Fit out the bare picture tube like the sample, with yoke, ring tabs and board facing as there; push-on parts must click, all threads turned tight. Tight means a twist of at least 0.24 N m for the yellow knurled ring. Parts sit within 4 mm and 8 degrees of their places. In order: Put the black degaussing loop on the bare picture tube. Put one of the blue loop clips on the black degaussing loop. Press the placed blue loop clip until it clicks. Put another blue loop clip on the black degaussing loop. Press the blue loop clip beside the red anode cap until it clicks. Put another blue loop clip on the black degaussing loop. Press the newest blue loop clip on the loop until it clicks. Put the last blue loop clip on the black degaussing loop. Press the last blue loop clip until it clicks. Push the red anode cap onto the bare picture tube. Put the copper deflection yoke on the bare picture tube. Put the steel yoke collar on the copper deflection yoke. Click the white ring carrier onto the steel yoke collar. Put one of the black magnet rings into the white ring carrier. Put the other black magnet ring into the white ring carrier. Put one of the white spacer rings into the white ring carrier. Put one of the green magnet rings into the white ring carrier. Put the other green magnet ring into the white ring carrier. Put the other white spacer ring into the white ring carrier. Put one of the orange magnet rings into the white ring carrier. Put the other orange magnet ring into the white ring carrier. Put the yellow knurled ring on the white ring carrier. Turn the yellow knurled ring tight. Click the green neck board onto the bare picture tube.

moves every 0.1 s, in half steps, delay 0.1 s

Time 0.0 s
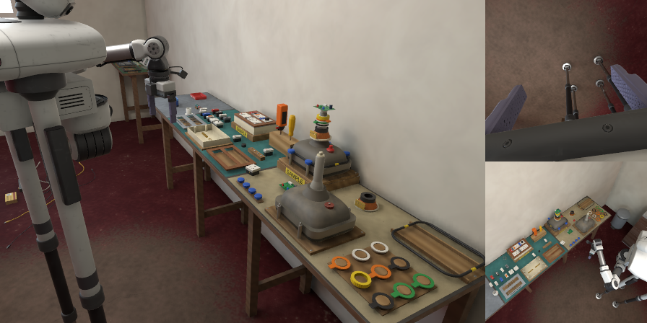C525 R432595533500600501572500431110e344554531

hold
R500494500
R500482500e500482500
R500470500e500468500
R500468500e500466500
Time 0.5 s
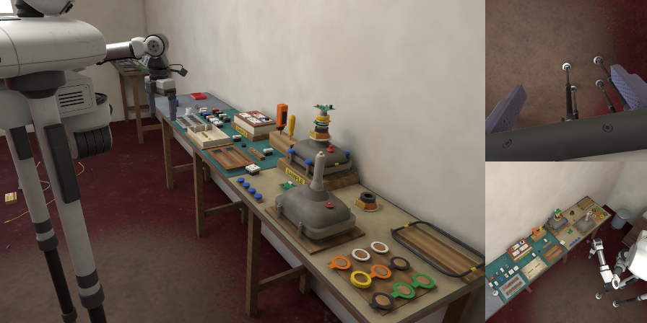C525 R432592533500600500572500431110e344553531

R500480500e500478500
R500494500
hold
hold
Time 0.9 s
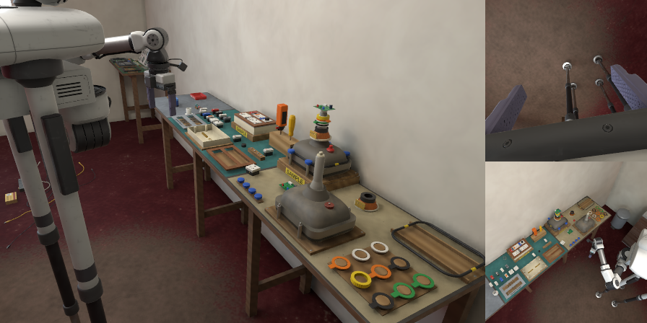C525 R432589533500600500572500431110e344548531

hold
B501500499
B507498494
B519495484
B532492472
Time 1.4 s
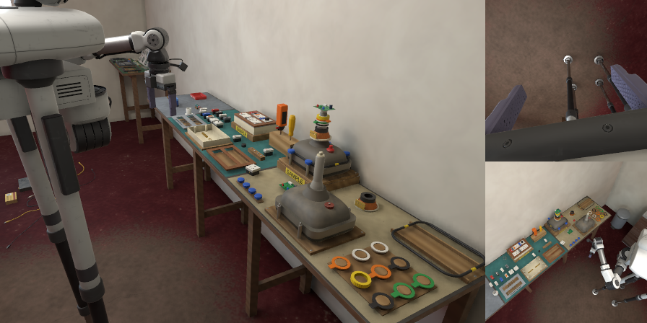C525 R433588533500600501572500431110e345548532

B544489462
B553486454
B559484450
B561483448
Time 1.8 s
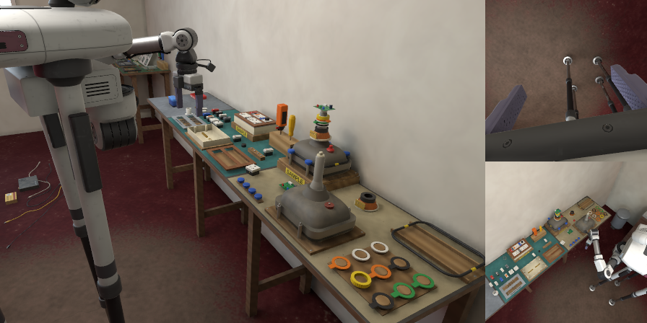C525 R460589533501600500564500423110e372548541

B559484449
B554485452
B546487459
B536490468
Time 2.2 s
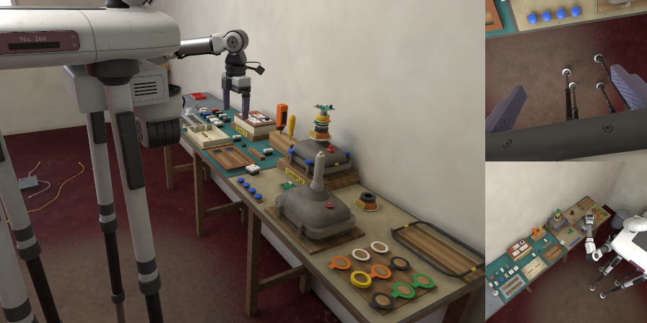C525 R499589529500600500552500415110e413548549

B524494479
B511498491
hold
hold
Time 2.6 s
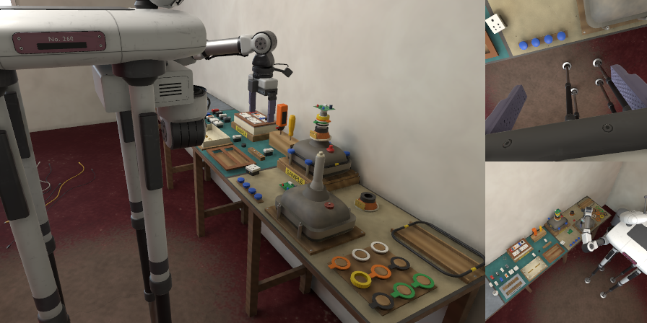C525 R516589524500600500546500411110e432548551

hold
hold
hold
hold
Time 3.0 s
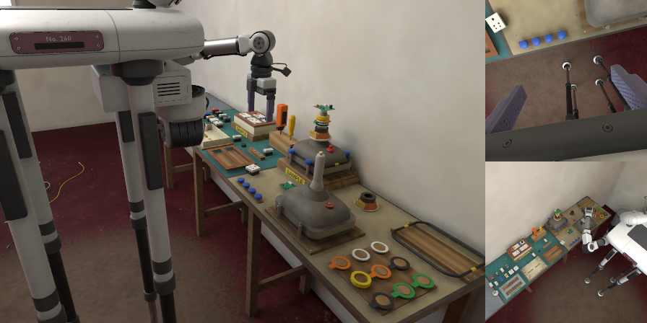C525 R515589524500600500546500411110e431548551

R521512492496500498460
R546526484491500496460
R573540477487500494460
R592550470483500492500
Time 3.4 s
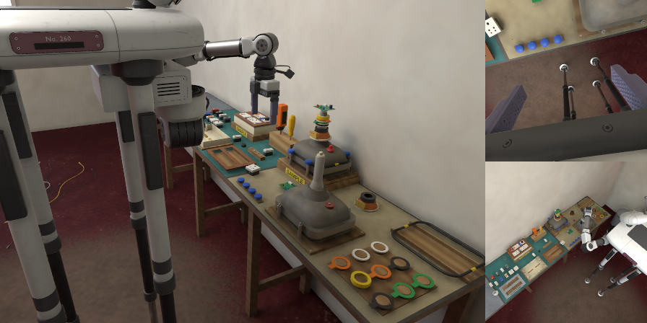C525 R520591523502600497546497411110e435549553

R604558463482500490460
R610560461481500488460
R611560463479500489460e588542517
R611560463479500489460e587550513
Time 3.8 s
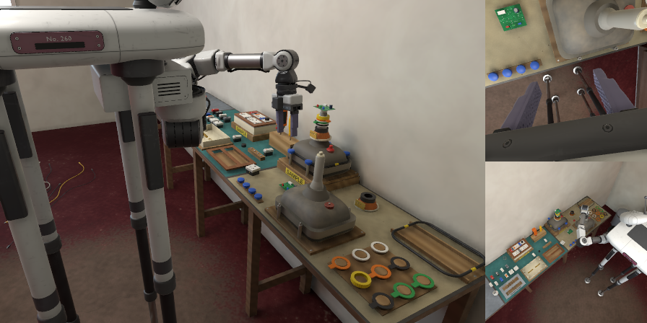C525 R541603516508598485545483413061e453556559

R613560462478500487468e589558507
R613560462478498487500
R611560463481498488500
R611560463481500488500
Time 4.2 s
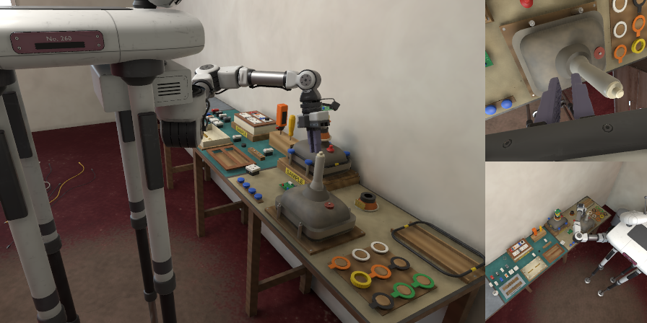C525 R564616508515594470544466417015e472568560

R613560462480500486500
R613560462478498487500
R612558465479498489500
R612558465479500489500
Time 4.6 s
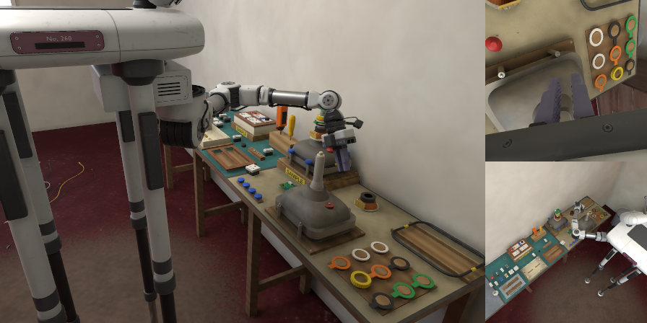C525 R588629500522587456540451423015e490582557

R612558465480500486500
R611558463480498486500
R612558465479498489500
R612558465479498489500
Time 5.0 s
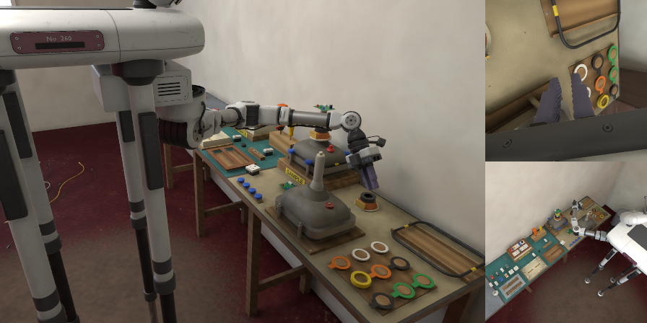C525 R611641493529578444536437431015e507596547

R609556467481498488500
R596552470484498489500
R565546479488498491500
R536538490492498495500
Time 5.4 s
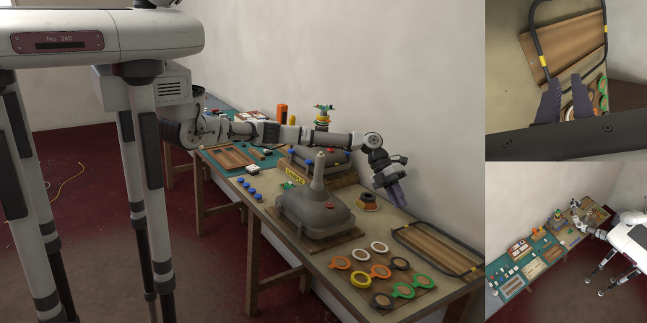C525 R634653486534567434531426440015e524607529

R516522500
hold
hold
R500500500
